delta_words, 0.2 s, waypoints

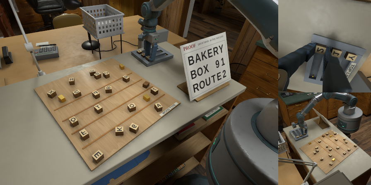R 66 479 869, 1 100 -2, -55 2 84, 27. Base. Camera 514, 2 66 75, 100 -3 0

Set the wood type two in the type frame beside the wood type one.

R down 1 tipaway 0 open 15 B500500500
